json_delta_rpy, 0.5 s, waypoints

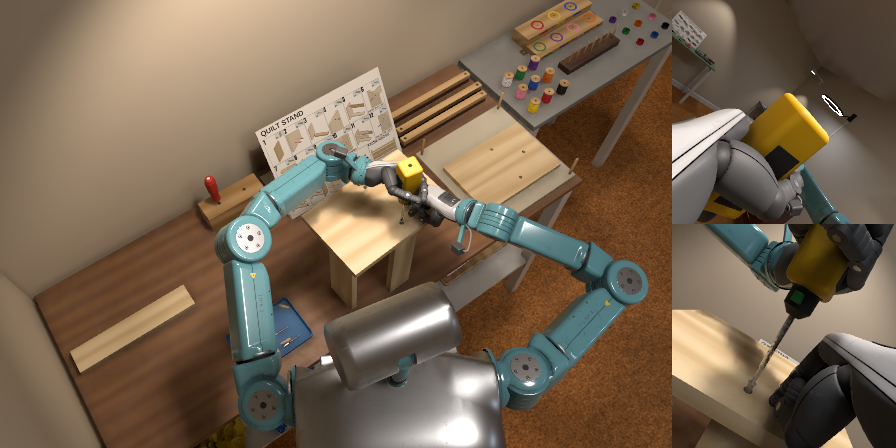R 470 -103 1187, 21 44 -88, 77 48 43, 0, tips 21 44 80, 17 48 124, 6 43 74. L 405 -96 1344, -91 -42 4, -42 91 -1, 0, tips 20 -38 119, 21 -49 123, 5 -36 118. Base. Camera -258 111 2397, 51 -2 -86, -8 -100 -2

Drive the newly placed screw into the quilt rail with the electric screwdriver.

{"right": {"position": {"x": 2.1, "y": 0.9, "z": -16.7}, "rotation": {"roll": -0.8, "pitch": 1.6, "yaw": 0.1}, "thumb": {"thumb_x": 0.0, "thumb_y": 0.1, "thumb_z": 0.3}, "index": {"index_x": 0.1, "index_y": -2.3, "index_z": -1.1}, "middle": {"middle_x": -0.2, "middle_y": -0.7, "middle_z": 0.3}}, "left": {"position": {"x": 3.0, "y": -0.5, "z": -15.9}, "rotation": {"roll": -0.1, "pitch": 2.3, "yaw": -1.8}, "thumb": {"thumb_x": 0.1, "thumb_y": -21.9, "thumb_z": -9.0}, "index": {"index_x": -1.8, "index_y": 23.0, "index_z": -12.8}, "middle": {"middle_x": 0.0, "middle_y": 1.1, "middle_z": -0.7}}, "base": {"forward": 0.0, "left": -0.1, "turn_left": 0.0}}
